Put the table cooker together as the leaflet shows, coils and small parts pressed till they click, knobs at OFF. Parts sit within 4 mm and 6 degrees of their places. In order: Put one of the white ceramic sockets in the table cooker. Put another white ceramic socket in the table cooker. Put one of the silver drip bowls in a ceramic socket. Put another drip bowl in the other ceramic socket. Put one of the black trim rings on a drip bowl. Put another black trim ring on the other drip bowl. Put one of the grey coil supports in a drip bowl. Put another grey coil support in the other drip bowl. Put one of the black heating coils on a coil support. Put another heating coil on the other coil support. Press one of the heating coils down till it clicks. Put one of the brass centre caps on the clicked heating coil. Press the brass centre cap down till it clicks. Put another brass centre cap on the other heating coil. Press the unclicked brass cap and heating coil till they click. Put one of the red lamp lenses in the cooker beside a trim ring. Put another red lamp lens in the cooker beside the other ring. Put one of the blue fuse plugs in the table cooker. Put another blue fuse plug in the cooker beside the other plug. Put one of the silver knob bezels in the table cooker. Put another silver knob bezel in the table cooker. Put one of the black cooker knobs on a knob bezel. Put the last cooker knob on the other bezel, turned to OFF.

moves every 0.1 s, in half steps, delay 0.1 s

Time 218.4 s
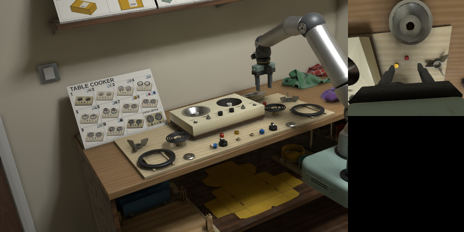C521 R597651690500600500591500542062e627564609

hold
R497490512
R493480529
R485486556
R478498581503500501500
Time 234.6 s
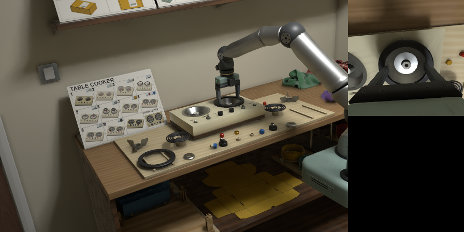C521 R549654667500600500590500543093e606570601

hold
hold
R500498500
hold
R500500500
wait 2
R500490500
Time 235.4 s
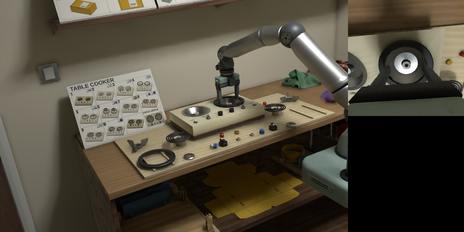C521 R549654667500600500590500543086e606570601

R500480500
R500476500
R500480500
R500488500
hold
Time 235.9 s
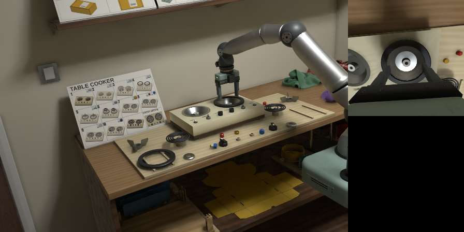C521 R549649667500600501590500543086e607569600

hold
B500501500
B500506500
B500515500
B500526501
B500535501
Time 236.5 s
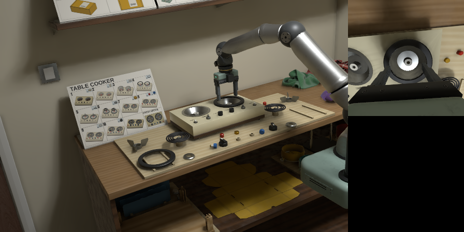C521 R547649666500600500590500543086e604569599

B500544501
B500552501
B500557502
B500561502
B500564501
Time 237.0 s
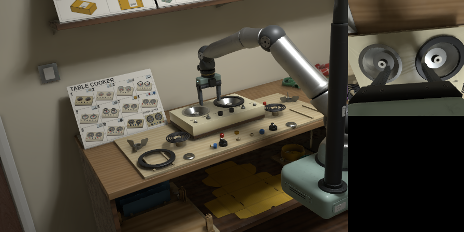C521 R523649654500600500590500544086e581569588

B501566501
B501565502
B500562502
B500558501
B501553501
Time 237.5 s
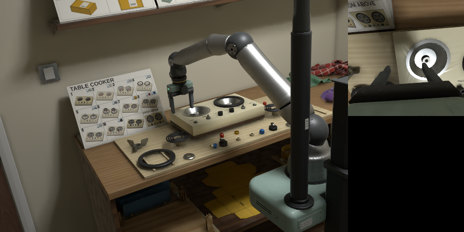C521 R486649636500600501590499544086e542569569

B501546501
B500537501
B500528501
B500519501
hold
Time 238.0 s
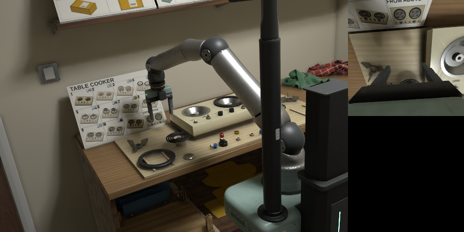C521 R466649626500600501590499544086e524569561

hold
hold
hold
hold
hold
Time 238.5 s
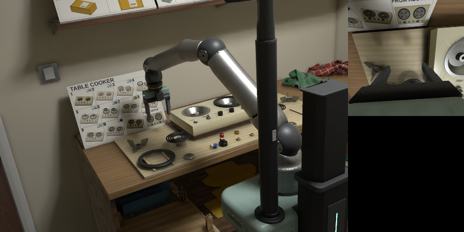C521 R466649626500600500590499544086e524569561

R499494487
R498490470500500500496
R498498444
R497512423
R496520410
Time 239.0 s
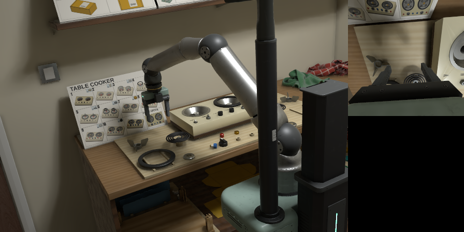C521 R465649614500600501590500544082e526563554

R497524406500502500500
R498526403
R498526403
R496528404
R497530406
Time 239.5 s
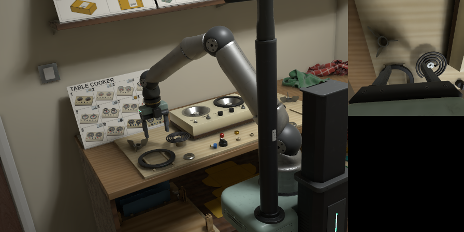C521 R463657588500600501590500544082e529556541

R496528410
R498524418500502500500
R498518435
R499512457
R498506481
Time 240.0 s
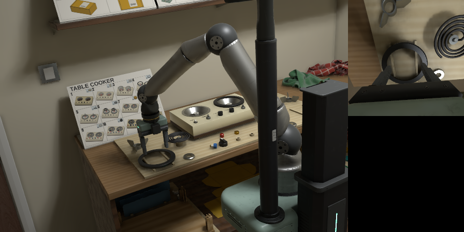C521 R463663568500600501590499543082e530554534

R499502494
hold
hold
hold
R501514502
R501528502
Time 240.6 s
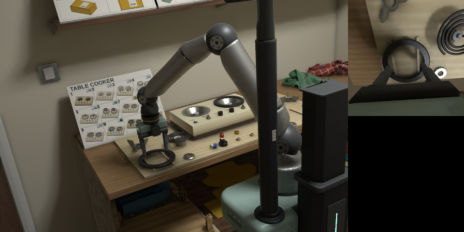C521 R463664567500600501590500543082e530554534

R500532500
R500528500500500500524
R500518500
R500508500
hold
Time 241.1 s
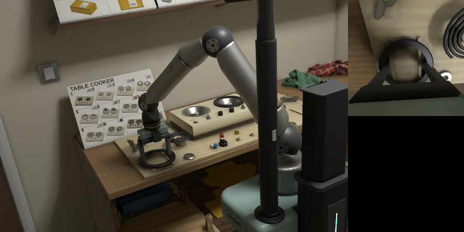C521 R463669567500600501590499543097e527556535

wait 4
R500490500500500500503
R502468504
R507438517
R519422533
R531428556
R541444576
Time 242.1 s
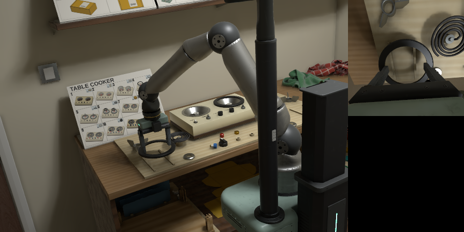C521 R465658571500600501590499543096e533553534

R547464589
R548476592
R551490593
R551496593
R554498595
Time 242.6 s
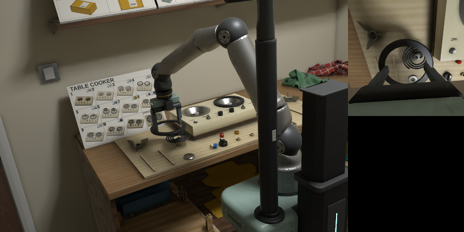C521 R479648597500600501590500543096e540552542

R552498595
R552500595
R551500593
R551500593
R551500593
